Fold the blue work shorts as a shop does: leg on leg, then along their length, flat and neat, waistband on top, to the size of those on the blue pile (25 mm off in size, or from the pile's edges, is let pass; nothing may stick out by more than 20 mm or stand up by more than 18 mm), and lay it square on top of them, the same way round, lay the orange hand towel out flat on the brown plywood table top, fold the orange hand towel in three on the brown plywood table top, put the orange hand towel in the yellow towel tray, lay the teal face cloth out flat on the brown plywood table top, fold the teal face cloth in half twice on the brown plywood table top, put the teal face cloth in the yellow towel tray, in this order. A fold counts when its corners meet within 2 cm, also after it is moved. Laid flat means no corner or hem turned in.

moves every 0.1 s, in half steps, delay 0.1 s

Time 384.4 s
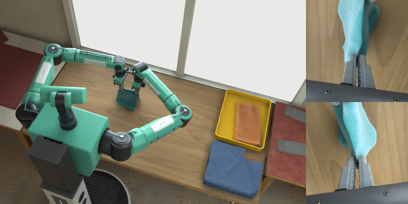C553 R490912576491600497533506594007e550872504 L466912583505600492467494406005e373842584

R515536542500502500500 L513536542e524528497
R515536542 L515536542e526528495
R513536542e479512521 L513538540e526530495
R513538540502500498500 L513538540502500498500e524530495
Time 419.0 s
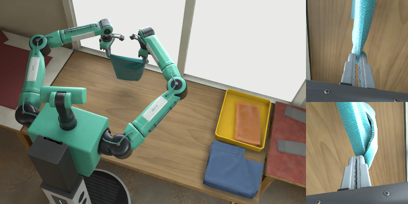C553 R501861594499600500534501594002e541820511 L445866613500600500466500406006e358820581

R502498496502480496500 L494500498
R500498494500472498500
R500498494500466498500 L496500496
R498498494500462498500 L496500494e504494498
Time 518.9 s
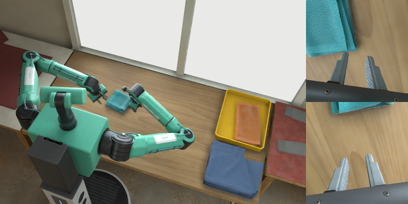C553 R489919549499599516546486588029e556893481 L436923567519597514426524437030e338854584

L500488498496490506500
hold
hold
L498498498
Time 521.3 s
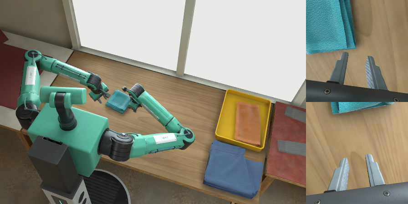C553 R489919549499599516546486588029e556893481 L436923567515598513425520437033e340853584

L508510512498522502500
L510516512498528504504e512500502
L512520512498530504500
L512520510498530504503
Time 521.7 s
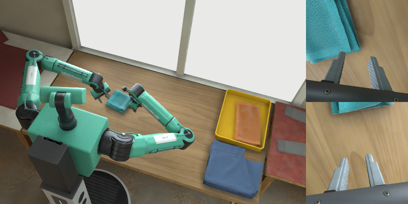C553 R489919549499599516546486588029e556893481 L439926570515599509414517452041e342853585

L508522508498530504500
L506524506498528504500
L506528504500516502500
L508528502
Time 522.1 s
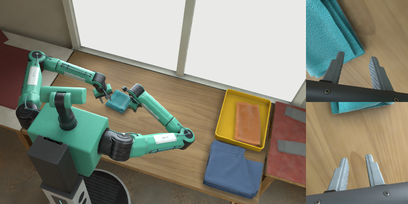C553 R489919549499599516546486588029e556893481 L441932572513599505406514468044e345856585

L504526500
L500520500500500500500
L498514500
L500508498
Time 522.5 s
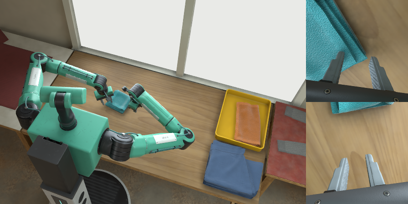C553 R489919549499599516546486588029e556893481 L441936572513599505406514468044e346858585

hold
hold
hold
L500498500500500498496
L502498500502500496490
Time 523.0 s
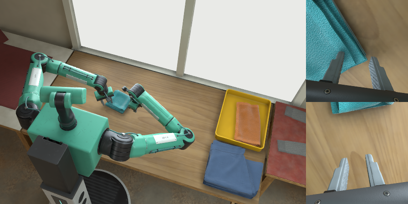C553 R489919549499599516546486588029e556893481 L442937572513599505406514468042e346859585

L504498500502500494500
L504498500502500494495
L504498500
L504498500502500496495
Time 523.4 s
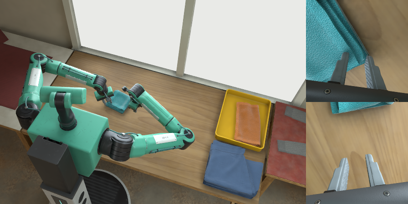C553 R489919549499599516546486588029e556893481 L443937573517598506407518469029e345859584

L504498502502500496500
L504498502502500496495
L506498500
L506498500500500498495
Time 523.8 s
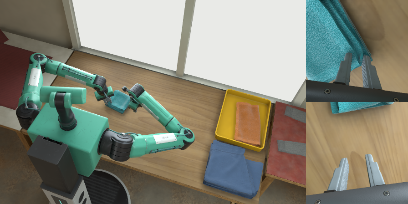C553 R489919549499599516546486588029e556893481 L444937573519598507407520469019e345860584

hold
L504498500500500500493
L506496500500500500493
L506496502
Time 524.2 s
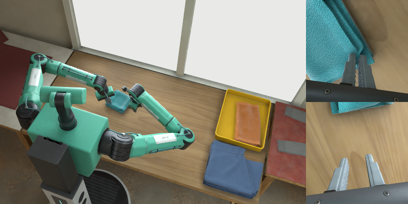C553 R489919549499599516546486588029e556893481 L445937573519598507407521469005e346860584

L504496502
L502498500
hold
hold
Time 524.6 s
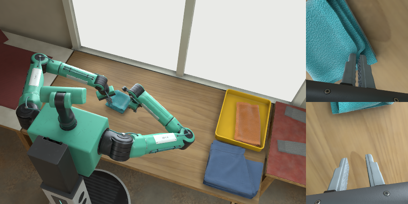C553 R489919549499599516546486588029e556893481 L446936574520598507407521469005e346860585

L498498498
L498494498502500498500
L498490498502500496500
L498486498e496492500
L498484498502500496500e494492500
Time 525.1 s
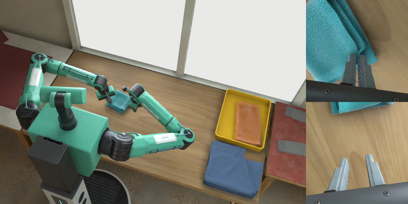C553 R489919549499599516546486588029e556893481 L446935574521597507408522469005e345859585

L498480498502500492500e486494498
L496478496502500490500e478494499
L496478494504500488500
L496484492506500488500
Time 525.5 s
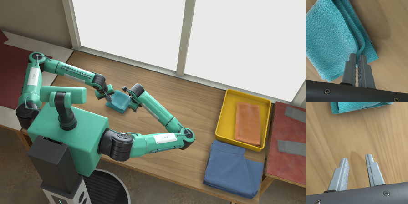C553 R489919549499599516546486588029e556893481 L445931573527596509409528469005e341858584

L496486492506500486500
L494496490504500486500
L494502490504500486500
L496508492504500488500
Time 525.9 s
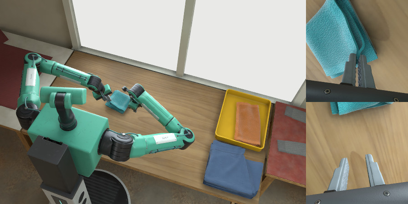C553 R489919549499599516546486588029e556893482 L445929572536593512412538470005e335859583

L496512492504500490500
L498510494502500494500
L496506496
L498502498500500498500
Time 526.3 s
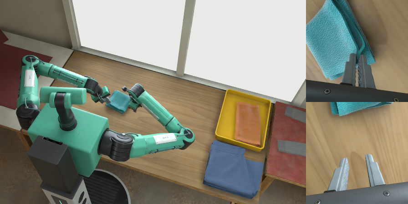C553 R489919549499599516546486588029e556893482 L444932571541590514415544471005e333862582

hold
hold
hold
L498498498500500502500
L498500498500500504500
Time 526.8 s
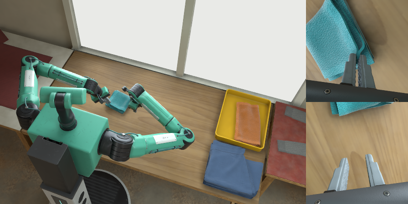C553 R489919549499599516546486588029e556893482 L444932571542590514415544471005e333862582

L500504498498500510500
L498506498496500514500
L498506498496500514500
L498506498496500514500
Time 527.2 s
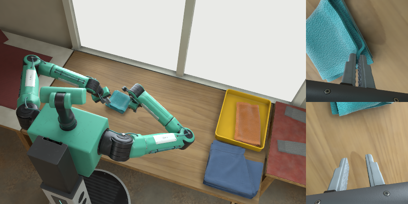C553 R489919549499599516546486588029e556893482 L444933571535593512412537471005e337861583

L498506498494500514500
L498506498494500514500
L498504498496500512500
L498502498
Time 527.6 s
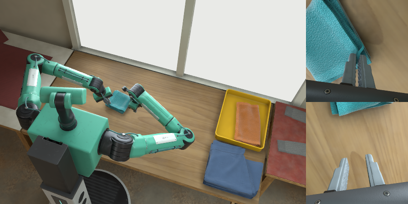C553 R489919549499599516546486588029e556893482 L444935571525596509409526469005e342860584

L498500498500500502500
hold
hold
hold
L496500496498500502509
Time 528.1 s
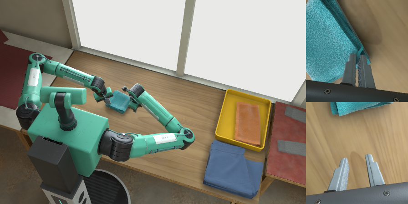C553 R489919549499599516546486588029e556893482 L444935571523597508408525469005e343860584

L492502496498500506519
L490502496496500508500
L488500494496500508510
L488500494498500508500
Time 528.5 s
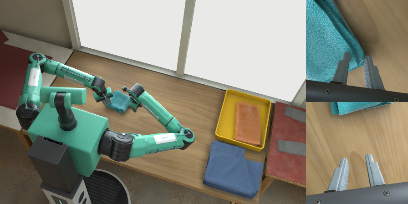C553 R489919549499599516546486588029e556893482 L442936570519598506407520469033e344859584

L488500494498500508508
L488498496496500510500
L490498496496500508500
hold
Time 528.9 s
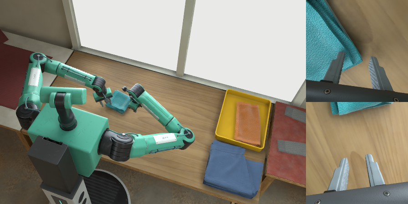C553 R489919549499599516546486588029e556893482 L440936569513599504406513468042e345858585

L496498498500500502500
L498498498
hold
hold
